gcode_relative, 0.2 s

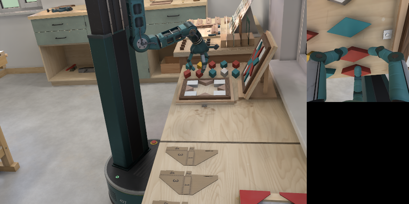R 251 261 48, 0 0 -100, -25 -97 0, 54, tips 0 -35 153, 31 18 152, -31 18 152. Base. Camera 964 -1175 635, -53 73 -43, 83 55 -11

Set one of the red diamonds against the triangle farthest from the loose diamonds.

G91 G1 X0.4 Y-1.0 Z-11.1 A0.0 B0.0 C0.0 S54.3
